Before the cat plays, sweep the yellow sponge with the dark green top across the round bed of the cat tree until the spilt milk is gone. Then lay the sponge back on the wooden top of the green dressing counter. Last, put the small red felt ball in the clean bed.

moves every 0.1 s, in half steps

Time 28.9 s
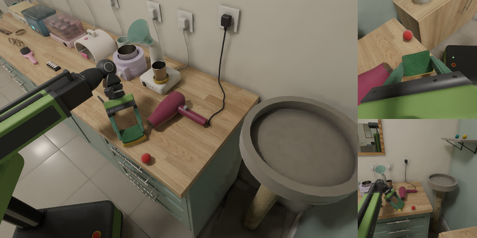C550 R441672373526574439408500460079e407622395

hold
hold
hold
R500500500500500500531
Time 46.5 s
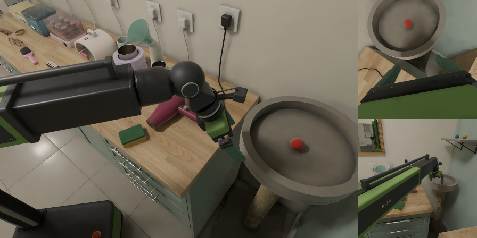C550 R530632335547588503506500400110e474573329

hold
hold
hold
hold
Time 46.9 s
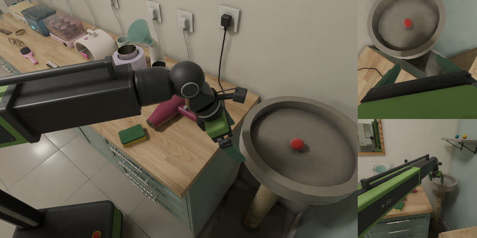C550 R530632335547588503506500400110e474573329

hold
hold
hold
hold
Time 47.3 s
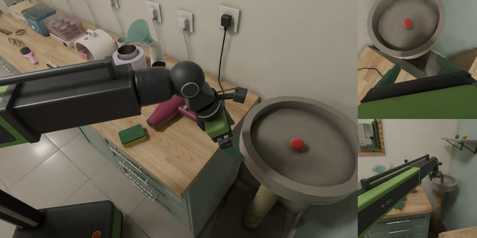C550 R530632335547588503506500400110e474573329

hold
hold
hold
hold
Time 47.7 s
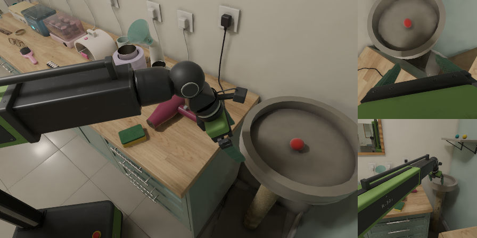C550 R530632335547588503506500400110e474573329

hold
hold
hold
hold
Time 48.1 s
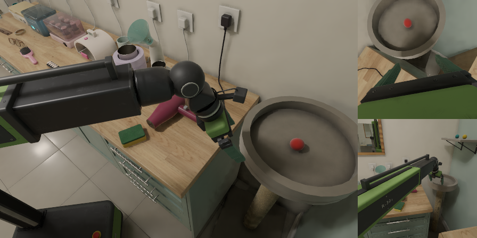C550 R530632335547588503506500400110e474573329

done
